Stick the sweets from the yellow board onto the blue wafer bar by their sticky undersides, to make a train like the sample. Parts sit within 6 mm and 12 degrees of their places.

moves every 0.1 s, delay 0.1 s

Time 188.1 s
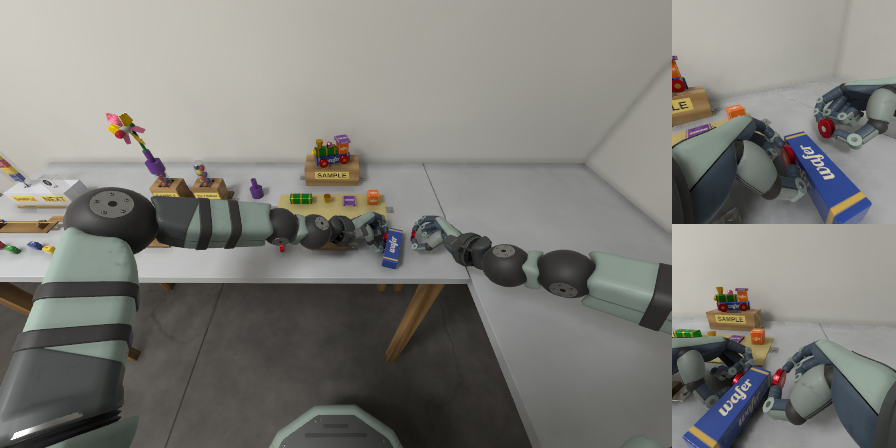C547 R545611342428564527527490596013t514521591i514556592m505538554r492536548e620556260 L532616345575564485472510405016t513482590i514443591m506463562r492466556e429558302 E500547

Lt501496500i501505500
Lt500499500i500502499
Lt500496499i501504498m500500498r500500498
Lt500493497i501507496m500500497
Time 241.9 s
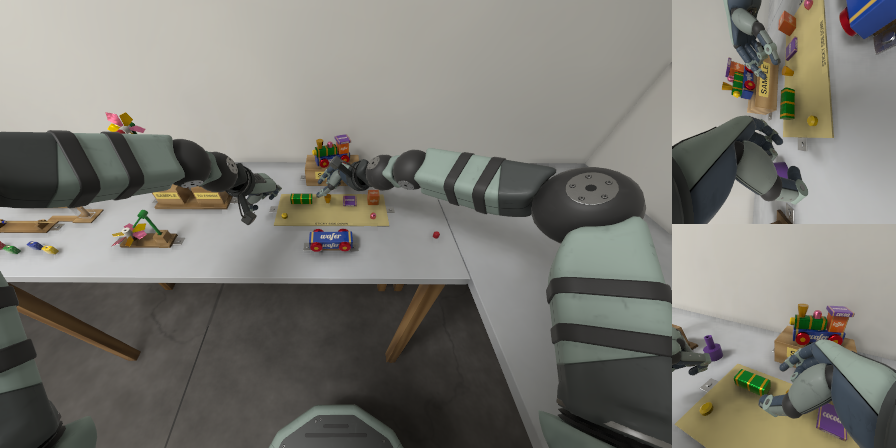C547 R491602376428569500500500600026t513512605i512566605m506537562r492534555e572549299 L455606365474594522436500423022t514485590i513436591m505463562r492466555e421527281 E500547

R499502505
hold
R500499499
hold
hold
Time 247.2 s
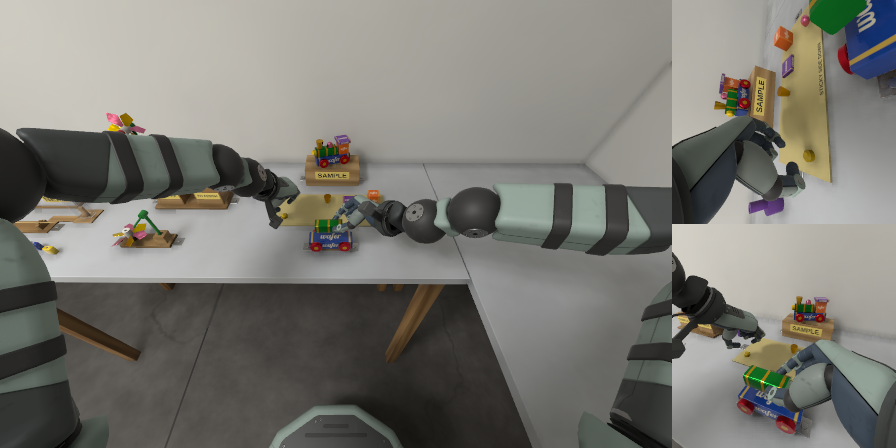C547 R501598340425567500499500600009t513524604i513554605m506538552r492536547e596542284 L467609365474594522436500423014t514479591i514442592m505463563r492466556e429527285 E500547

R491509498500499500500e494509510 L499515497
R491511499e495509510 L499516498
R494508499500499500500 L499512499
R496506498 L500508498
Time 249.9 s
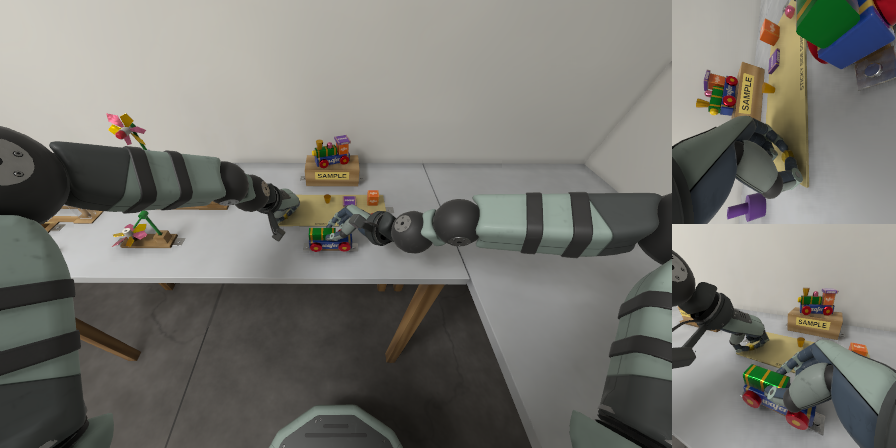C547 R498605340425566499498500600009t513524604i513554605m506538552r492536547e593546289 L467618365474594522436500423004t515473591i515449592m505463563r492466556e429531288 E500547

Lt500495497i501509496m500500497r500500497
Lt500492496i501510495
Lm500500497
L499499499m500500497r500500498
L499497499t501493497r500500498
R500500499 L499494499i502510495m500500497r500500498
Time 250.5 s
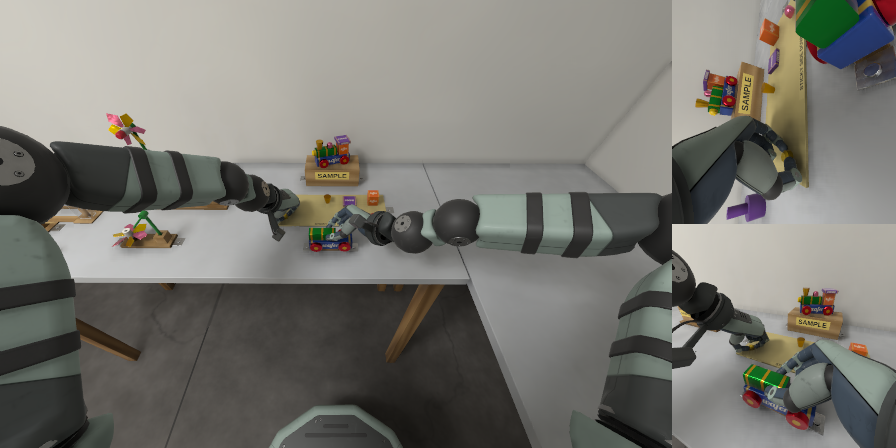C547 R498605340425566499498500600009t513525604i513554605m506538552r492536547e593546288 L467618365474594522436500423004t515473590i515449592m505463558r492466552e429531288 E500547

R500499499 L499489499r500500498
L500483498t500495498i501506497m500500498r500500498
L501480497499499497500t500497498i501504498m500500498r500500498
L502484495497497491500r500499498
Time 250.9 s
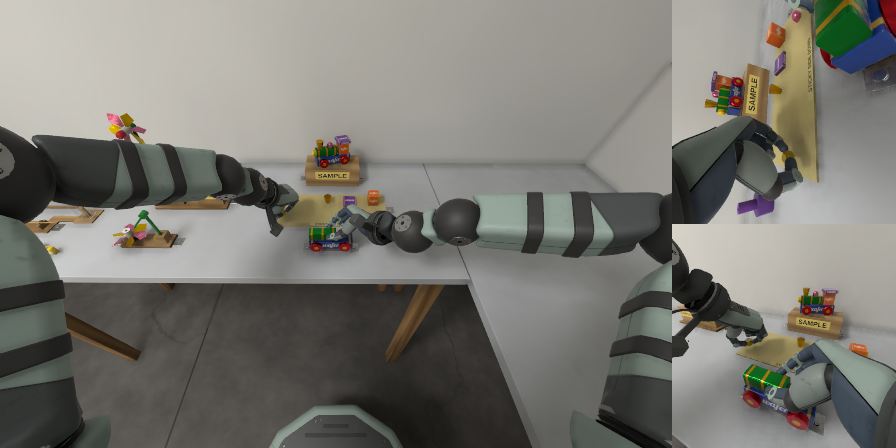C547 R498605340425567499498500600009t513525604i513554605m506538552r492536547e593546288 L467613364474594522436500423004t515474590i515450592m505463555r492466550e429529286 E500547

L503488493495495487500m500499499
L504491490494494484500r500499499
L504492489494494483500
L503494490494494483500e476511496
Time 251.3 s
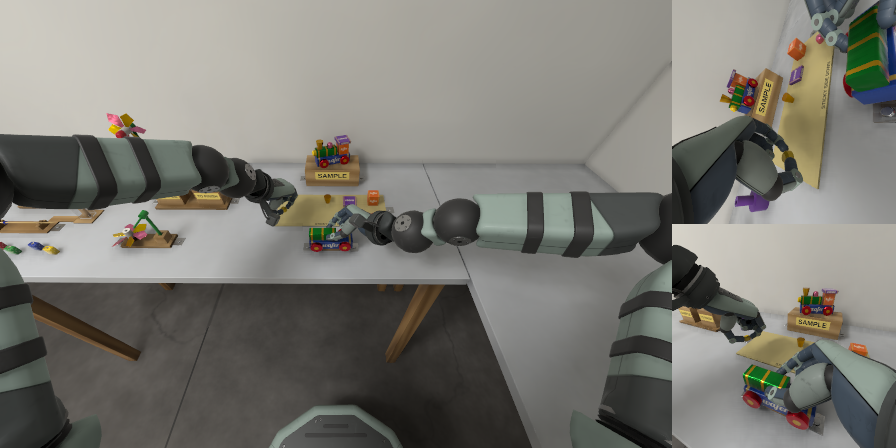C547 R498605340425567499498500600009t512525604i513554605m506538552r492536547e593546288 L469608361492599513443507418005t515474590i515450592m505462554r492465548e423528283 E500547

L502495491495494484500
L502497491494494483500
L503496491494494483500
L503496491494493483500
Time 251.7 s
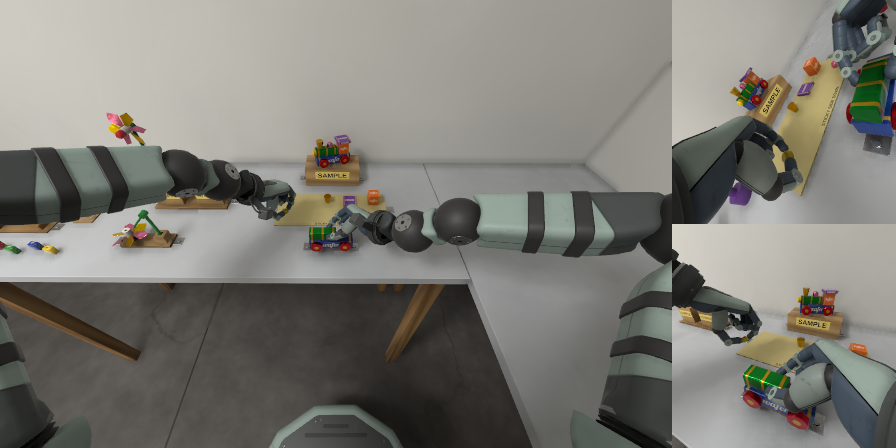C547 R498605340425567499498500600009t512525604i513554605m506538552r492536547e593546288 L471606357516599505453512413005t515474590i515450592m505462554r492465548e413532281 E500547

L503497490494493483500
L503497490494494483500
L503498489494494484500
L504498490494494484500
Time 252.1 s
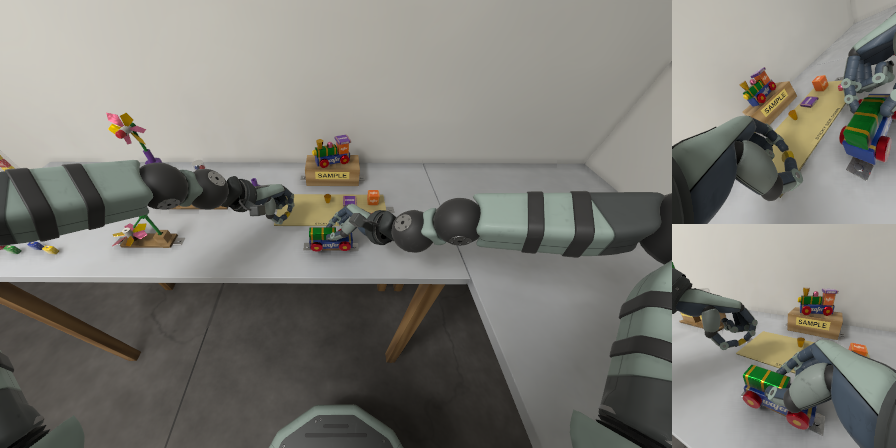C547 R498605340425567499498500600009t512525604i513554605m506538552r492536547e593546288 L473604353540592500465515408005t515474590i515450592m505462554r492465548e404538278 E500547

L504498490495494483500
L503498490494494483500
L503498489494494483500
L504499489494494483500
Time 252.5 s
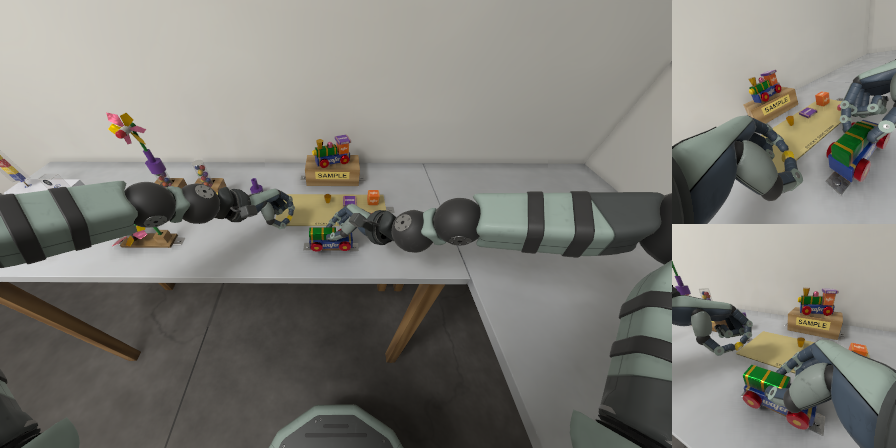C547 R498605340425567499498500600009t512525604i513554605m506538552r492536547e593546288 L475603349561579497477514404005t515474590i515450592m505462554r492465548e397544276 E500547

L504500490494494483500
L504500490494494484500
L503500490495493484500
L504501489495493483500
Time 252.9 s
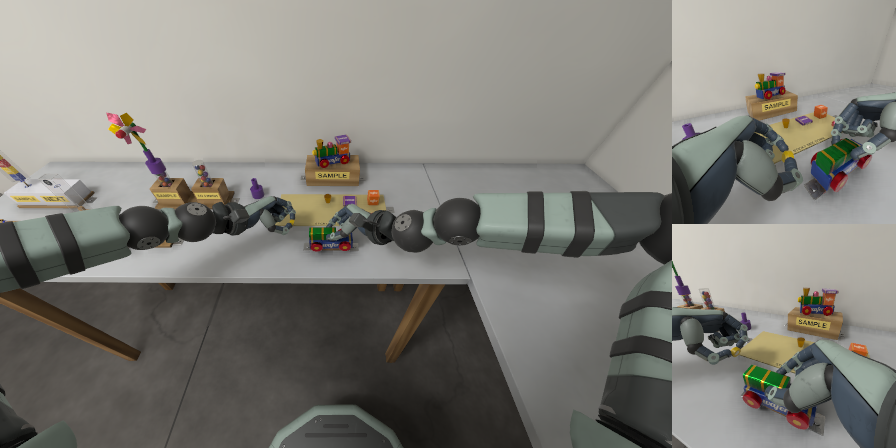C547 R498605340425567499498500600009t512525604i513554605m506538552r492536547e593546288 L477603345579562497489509401005t515474590i515450592m505462554r492465548e391551273 E500547

L505502489494494484500
L505503489495495485500
L504503491496496488500
L502502494497497491500
